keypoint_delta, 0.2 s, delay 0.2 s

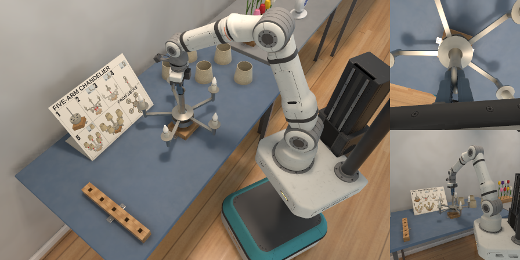R -78 896 902, 0 100 0, 25 0 97, 8. Base. Camera 1157, -2 79 61, 100 2 0

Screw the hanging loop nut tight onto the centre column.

R500499500510500459490501541
